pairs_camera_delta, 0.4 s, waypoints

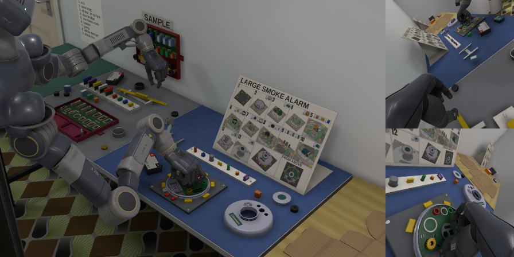R -17 180 1686, 3 85 52, 94 16 -30, 27, tips 16 18 107, 16 76 108, 6 43 75, -10 41 66, -21 39 59. L -155 -183 2101, 1 85 53, -70 -38 61, 12, tips 15 -28 124, 15 -65 125, 7 -44 74, -10 -40 66, -21 -39 59. Base. Camera 1070, -1 -85 -53

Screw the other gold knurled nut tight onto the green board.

R: position x=-1 y=+7 z=+5 rotation rx=+0.0 ry=+0.0 rz=-0.1 grip=-2 thumb thumb_x=+0 thumb_y=+4 thumb_z=+0 index index_x=+1 index_y=-4 index_z=+0 middle middle_x=+0 middle_y=+0 middle_z=+0 ring ring_x=+0 ring_y=+0 ring_z=+0 little little_x=+0 little_y=+0 little_z=+0 | L: position x=+0 y=+0 z=+0 grip=-1 thumb thumb_x=+0 thumb_y=+0 thumb_z=+0 index index_x=-1 index_y=+0 index_z=+0 middle middle_x=+0 middle_y=+0 middle_z=-1 ring ring_x=+0 ring_y=+0 ring_z=+0 little little_x=+0 little_y=+0 little_z=+0 | base forward=+0 left=+0 turn_left=+0.0
